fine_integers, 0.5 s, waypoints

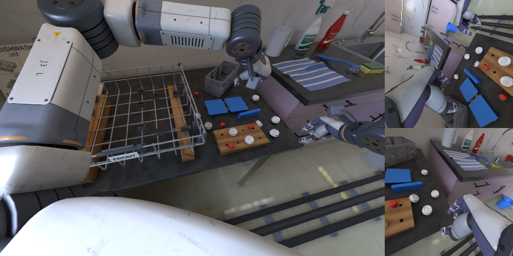R 524 -306 91, 7 29 -95, 97 -26 -1, 22, tips 15 21 125, 15 72 125, 6 44 74, -10 40 66, -21 39 59. L 587 -47 233, 43 22 -88, -41 91 3, 34, tips 15 -13 124, 15 -80 125, 7 -44 75, -10 -40 66, -21 -39 60. Base. Camera 123 21 513, 59 17 -79, 28 -96 0
52398,-30572,9132,-23232,-17795,-3514,2166,1502,2119,12454,1483,7193,12522,630,4377,7390,-1003,4000,6591,-2132,3940,5908,58711,-4697,23266,-5422,25973,1795,3404,1486,-1296,12415,1505,-8009,12528,660,-4390,7464,-1011,-4010,6618,-2137,-3877,5960,0,0,0

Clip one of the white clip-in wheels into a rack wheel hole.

52359,-30516,9163,-23226,-17800,-3505,2136,1513,2128,12456,1464,7141,12519,623,4386,7410,-1008,3998,6570,-2143,3987,5874,58648,-4646,23306,-5421,25958,1769,3424,1491,-1280,12415,1508,-8029,12529,660,-4389,7411,-968,-4009,6592,-2078,-3871,5909,1452,-2588,-2283
